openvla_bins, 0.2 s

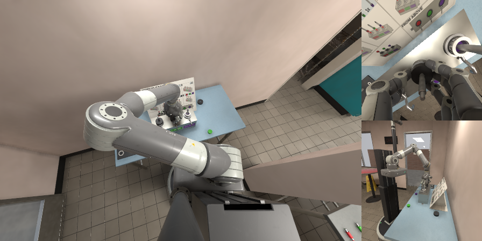R -53 -28 891, 0 45 89, 91 36 -19, 48, tips 0 -36 176, 30 17 177, 0 35 178, -30 16 180. Base. Head 0 63. Camera 944, 0 -45 -89

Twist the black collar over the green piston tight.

128 128 127 130 151 173 55 128 128 128 128 130 129 128 128 128 128 127 127 128 128 128 128 128
